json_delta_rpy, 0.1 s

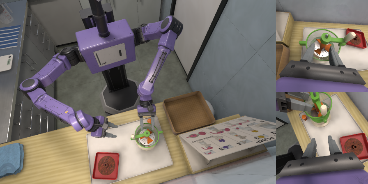R 595 -126 156, 24 53 -82, 91 -41 0, 40. L 633 50 135, 74 -23 -63, -30 -95 0, 47. Base. Camera 823 -46 950, -45 13 -88, 35 94 -4

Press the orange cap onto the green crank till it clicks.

{"left": {"position": {"x": -12.7, "y": 11.6, "z": -3.4}, "rotation": {"roll": 1.2, "pitch": 3.1, "yaw": 0.4}}}
